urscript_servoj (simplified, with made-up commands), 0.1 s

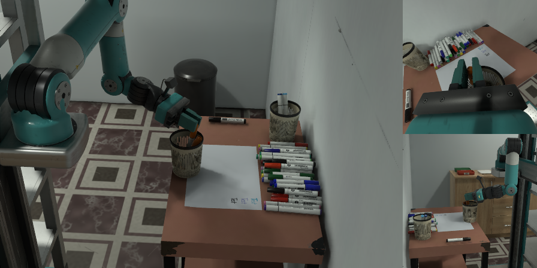R joints -75 71 113 74 10 97, 554 152 161, 86 -43 -26, -44 -90 0, 13. Torso joints 738. Camera 619 -1067 949, -3 83 -56, 100 5 2
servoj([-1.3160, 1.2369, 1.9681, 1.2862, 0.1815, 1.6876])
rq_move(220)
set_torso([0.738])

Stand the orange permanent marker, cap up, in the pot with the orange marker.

servoj([-1.3210, 1.2706, 1.9476, 1.2815, 0.1808, 1.7032])
rq_move(254)
